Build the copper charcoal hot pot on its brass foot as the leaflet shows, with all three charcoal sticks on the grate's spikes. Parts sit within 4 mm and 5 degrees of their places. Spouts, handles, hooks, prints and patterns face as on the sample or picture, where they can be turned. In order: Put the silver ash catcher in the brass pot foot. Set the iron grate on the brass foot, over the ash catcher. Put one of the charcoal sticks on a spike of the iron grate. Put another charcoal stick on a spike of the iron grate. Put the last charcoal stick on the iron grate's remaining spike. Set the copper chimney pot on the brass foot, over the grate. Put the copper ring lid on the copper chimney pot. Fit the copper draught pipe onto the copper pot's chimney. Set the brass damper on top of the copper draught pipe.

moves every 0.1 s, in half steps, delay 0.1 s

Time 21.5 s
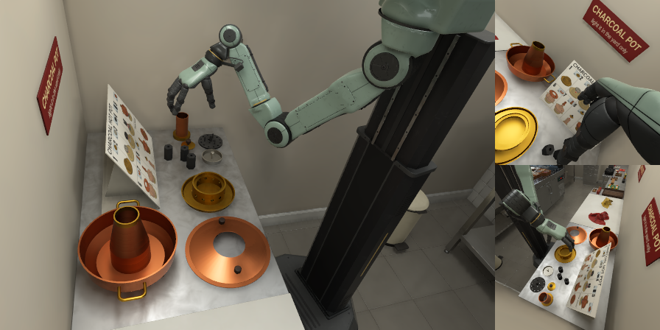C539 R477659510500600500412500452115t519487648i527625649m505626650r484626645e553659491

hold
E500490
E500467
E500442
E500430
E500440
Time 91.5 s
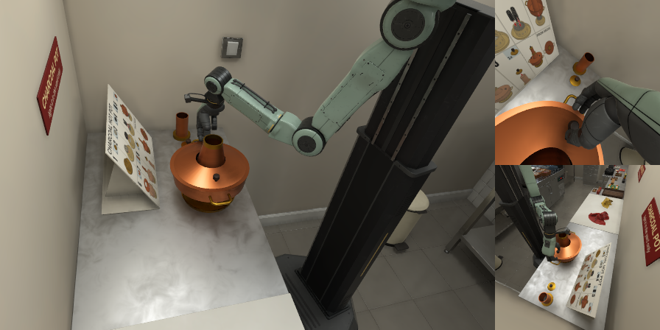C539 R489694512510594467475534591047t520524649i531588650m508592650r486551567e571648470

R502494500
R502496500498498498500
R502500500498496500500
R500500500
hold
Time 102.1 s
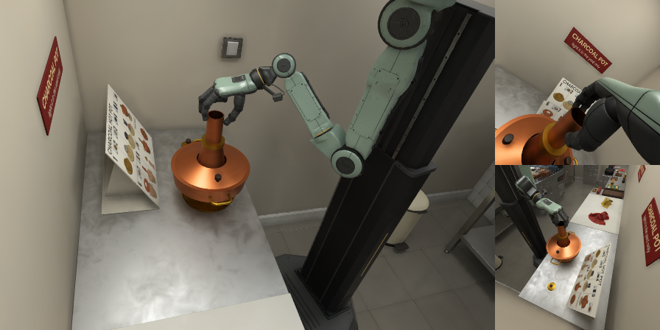C539 R497651485469595499406469485055t519518648i531592650m509593650r486551567e602653455

Rt500499500r500498505
R500498500t500501500r500497507
R500484500i499500500m500500499r500497508
R500468502t501503500i499498500m500497499r500499509
R499458514t501506500i499495500m500494499r500500506
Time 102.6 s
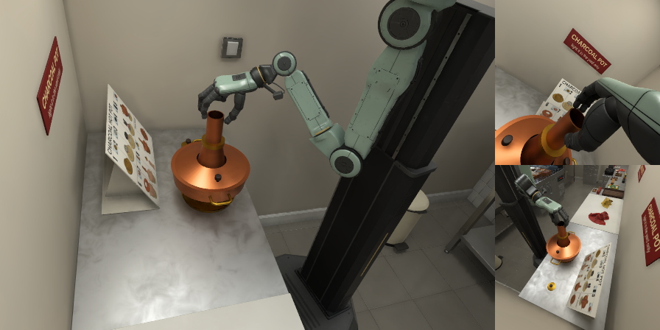C539 R497648485469595499406469485059t519517649i531594650m509595650r487548575e601653456

R497456530t500509500i500492500m500491500
R496480550500502498500t500511500i500490500m500489500
R493510568500506498500t500510500i500496500m500496500
R489538581500514498500t500503500i500496500m500495500
R485558583500520496500t500503500i500497500
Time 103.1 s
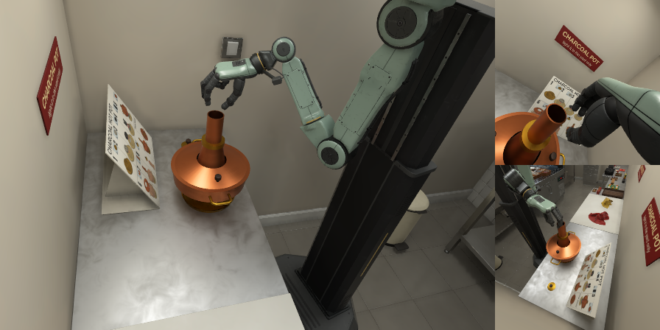C539 R496644498470595499405470489036t520529649i530584650m509584650r487548580e593653463

R479572577500524496500i500497500
R473578571500528496500t500501500i500499500
R469584563500530494500t500502500i500499500m499499500
R464586558500532494500t500501500m499500500
R462588556500532494500
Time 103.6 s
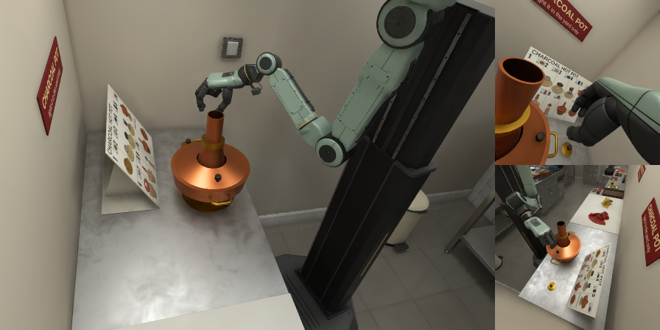C539 R489665519476597504404475513031t520531649i530581650m508581650r487548580e591652465

R460588554500532496500
R460586556500530496500
R460586558500528496500
R461582562500528496500
R465582564500524498500
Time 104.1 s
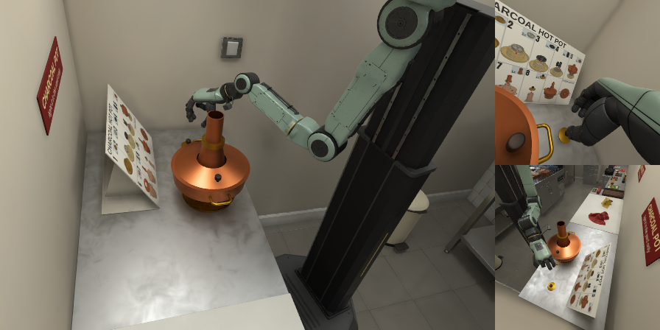C539 R479690535483598507410481540030t520531649i530581650m508581650r487548580e585651469

R468578561502518498500
R470576559502514498500
R474574551
R482572543
R489558526
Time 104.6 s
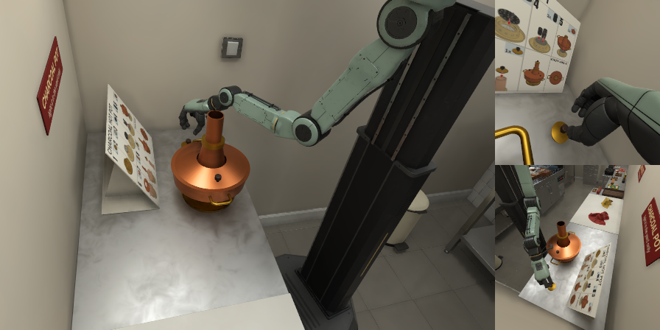C539 R471711552486599508416484551030t520531649i530581650m508581650r487548580e573646480

R496540508
R500520498
R500506496
hold
hold
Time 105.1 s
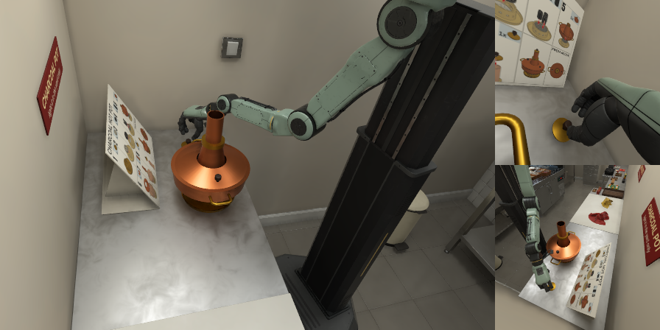C539 R470719554486599509416483551030t520531649i530581650m508581650r487548580e569644484

R500518500
R500536500t500502500i500499500m501499500
R500540500t500505500i500495500m501495500
R500532500t500509500i500492500m500492500
R500518500t500510500i500490500m500490500
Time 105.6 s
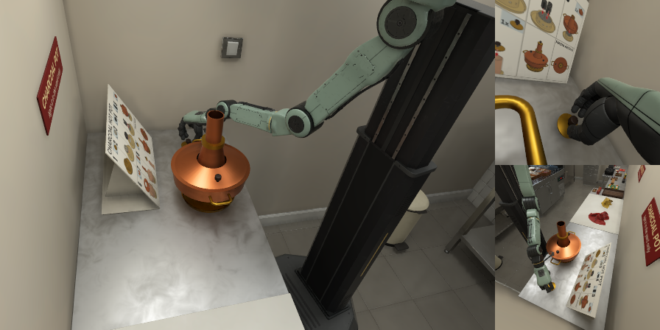C539 R470726554486599509416483551025t520534649i531578650m509578650r487548580e567643485

Rt500503499i500499499m500499499
Rt500506498i500498499m500499499r500500497
Rt501510496i499497498m500498498r500500496
Rm499496499
Rt501508498i499495499m499495499r500500497
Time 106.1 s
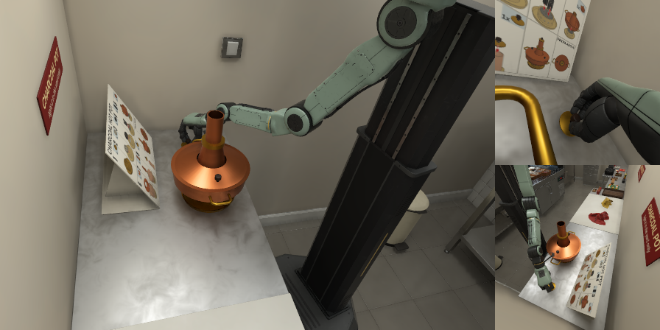C539 R470727554486599509416483551014t520541648i531574649m508574649r487548576e566642486

Rr500500497
Rt501508498i499494498m500496498r500500497
R500498500t501510497i499494498m500496498r500501497
Rr500501497
Rr500501497
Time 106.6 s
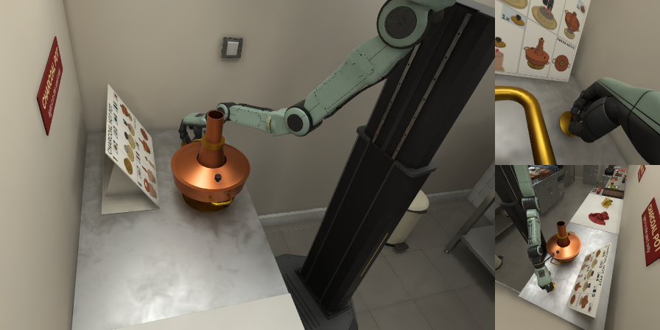C539 R470727554486599509416483551013t519541648i530573649m508572649r487549572e566642486

R498498500r500501497
hold
R500498500
Rr500502498
hold
R502490498
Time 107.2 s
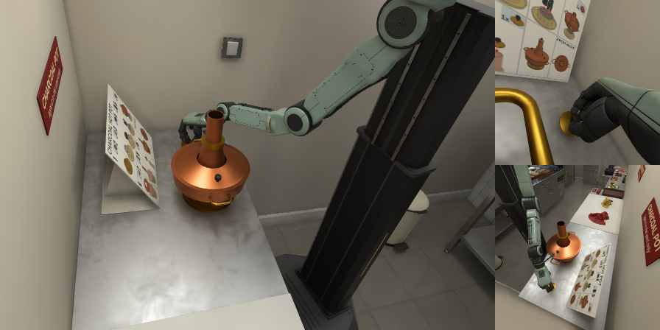C539 R469727554486599509416483551013t519541648i530573649m508572649r486551568e566642486

R502474496
R506456488
R509440476500496500500
R515432467500494500500
R516424461498492500500
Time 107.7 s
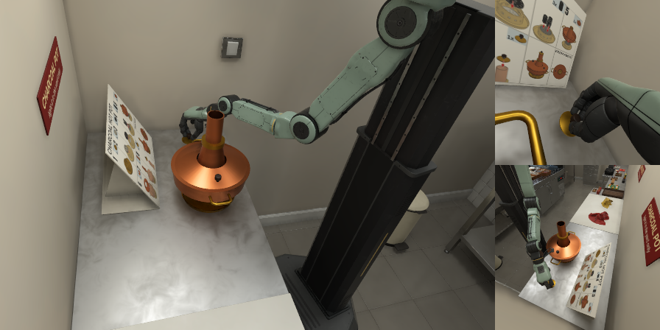C539 R471716550485598509415483550013t519541648i530573649m508572649r486552567e571645481

R518420455498488500500
R520414451498486498500
R520410449498484498500
R520408449498484498500
R520408449498482498500
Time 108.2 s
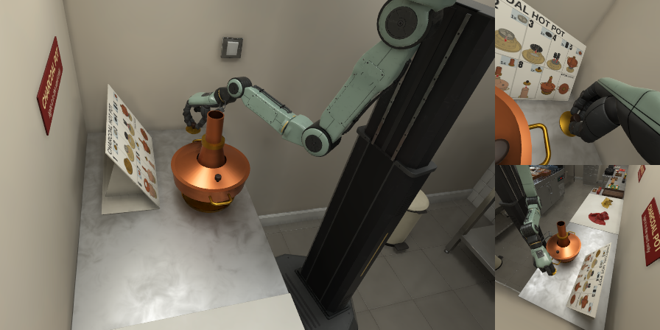C539 R476693537485599507410483539013t519541648i530573649m508572649r486552567e581650473

R520408451498480498500
R520408451498480498500
R518406451498480498500
R518406451498480496500
R520408449498482496500
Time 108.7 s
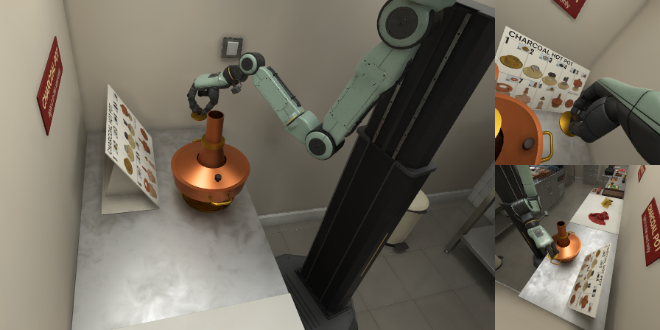C539 R482667523485599504404484523013t519541648i530573649m508572649r486552567e583651470

R520408447498482498500
R522412445498482498500
R524414441498484498500
R525418435498486498500
R527424429498488498500
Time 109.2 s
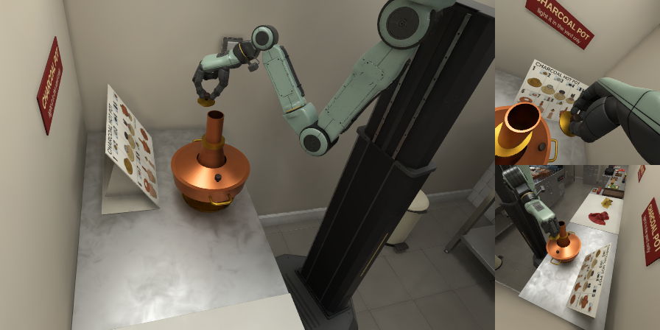C539 R489642507486599502401485508013t519541648i530573649m508572649r486552567e579649472

R531438423500492498500
R531454421
R527480431498498498500
R518508451
R509526474
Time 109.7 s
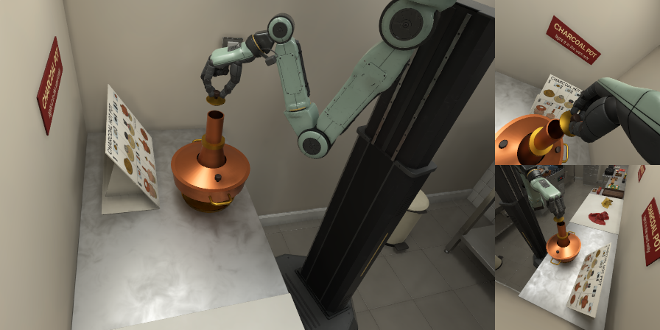C539 R497631487486599501401486503013t519541648i530573649m508572649r486552567e576649469

R502530492
R500522500
hold
hold
hold
R502510500
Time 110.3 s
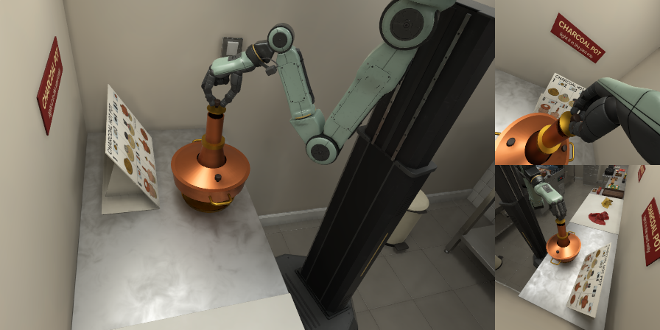C539 R498636485487599501401487503013t519541648i530573649m508572649r486552567e583651465

R502522498
R502522498
R502516500
R500510500
hold
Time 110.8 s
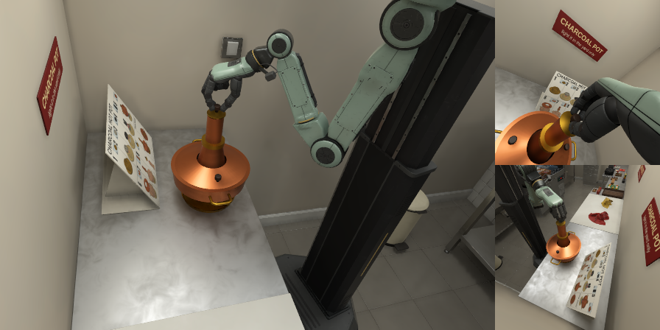C539 R498641485487599501401487503013t519541648i530573649m508572649r486552567e587652463

hold
hold
Rt500505499i500497500m500498500
R500496500t500501500i500499500m500499500
Rt500499500i500501500m500501500
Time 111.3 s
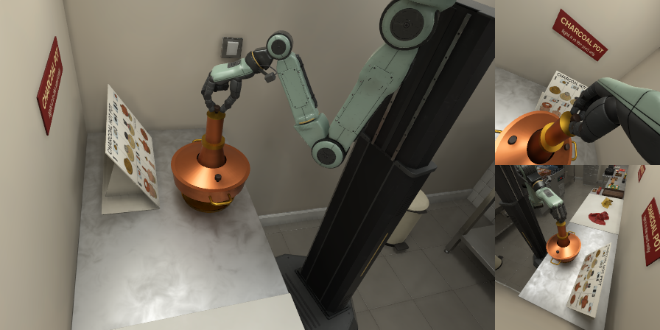C539 R498641485487599501401487503014t519540648i531573650m508573649r486552567e587652463

R500496500
R500486500t500499500i500501500m500501500
R500474498t500501500i500499500m500499500
R495468484t500498500i500502500m500502500
R491470464t500493500i500507500m500507500r500498504
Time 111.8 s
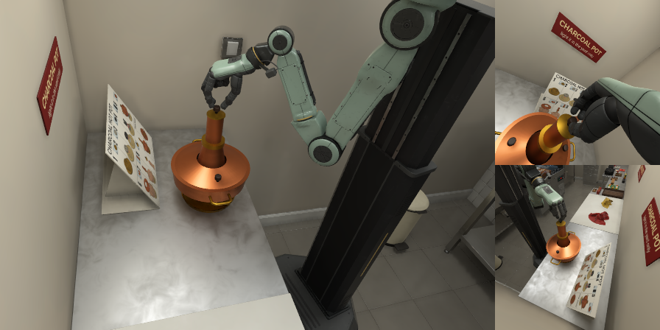C539 R498637485486599501401486503016t519539648i531574650m508573649r486552567e584651464

R482476441t500489500i500511500m500511500r500497507
R477486421t500487500i500513500m500513500r500497509
R474496411t500489500i500510500m500511500r500498508
R472502409
R474504415r500500503
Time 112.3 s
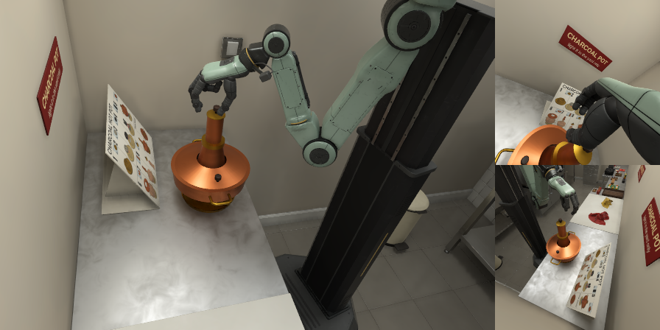C539 R492633465487599501401487503046t519524648i531589650m508589649r487548577e578650461

R479504425498498502500
R484504445r500500501
R491502466
R495500484
hold
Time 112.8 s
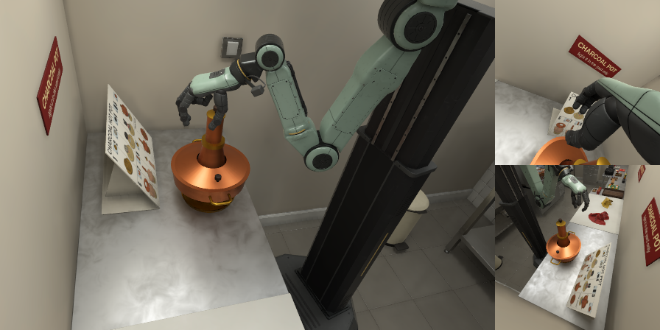C539 R487634449486599501401486502049t519522648i531591650m508591649r487548579e576650455

hold
hold
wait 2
R502500500
R502502500
hold
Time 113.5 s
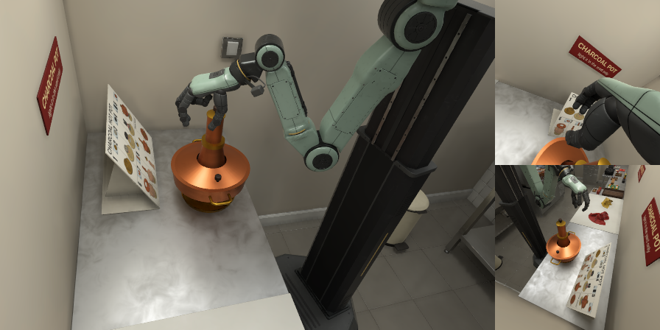C539 R487634449486599500401486502049t519522648i531591650m508591649r487548579e576650455

hold
hold
hold
hold
hold
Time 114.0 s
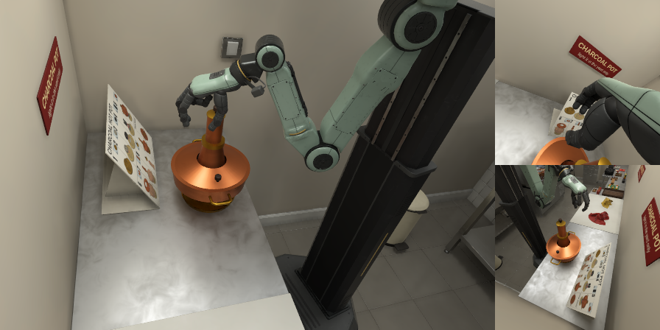C539 R487634449486599500401486502049t519522648i531591650m508591649r487548579e577650455

hold
hold
hold
hold
hold
